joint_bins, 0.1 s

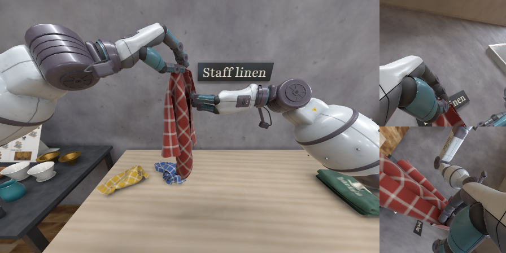R joints 84 50 -35 118 -59 41 63, 657 -41 1395, 73 69 0, -69 73 0, 39, tips 21 28 154, 30 88 155, 6 88 154. L joints 110 57 -54 129 49 -33 53, 622 27 1498, 59 -65 -48, -32 35 -88, 0, tips 22 -54 151, 29 -70 155, 6 -66 153. Torso joints 482. Base. Head 0 23. Camera 208 0 1481, 92 0 -39, 0 -100 0

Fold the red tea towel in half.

128 126 128 125 130 130 126 85 128 128 128 128 128 128 128 128 128 128 128 128 128 128 128 128 0 128 128 128 128 128 128 128 128 128 128 128 128 128 128 128
